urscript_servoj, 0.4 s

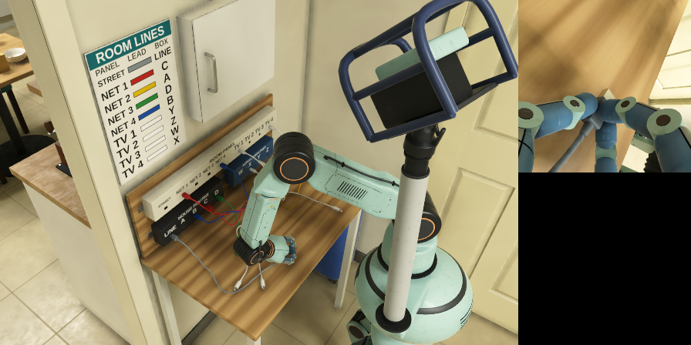R joints -35 51 111 137 -62 55, 317 74 39, -11 -76 -64, -92 -16 34, 6, tips 0 -15 146, 3 2 144, -12 8 146. Torso joints 301. Base. Camera -186 913 1200, 46 -61 -64, -80 -60 -1
servoj([-0.6156, 0.8862, 1.9396, 2.3961, -1.0802, 0.9613])
rq_move(244)
set_thumb([0.000, -0.015, 0.146])
set_index([0.003, 0.002, 0.144])
set_middle([-0.012, 0.008, 0.146])
set_torso([0.301])
set_base([0.000, 0.000, 0.0000])

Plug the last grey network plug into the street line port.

servoj([-0.6162, 0.8796, 1.9416, 2.3987, -1.0855, 0.9578])
rq_move(255)
set_thumb([0.000, -0.009, 0.143])
set_index([0.002, 0.001, 0.144])
set_middle([-0.004, 0.000, 0.141])
set_base([0.000, 0.000, -0.0001])
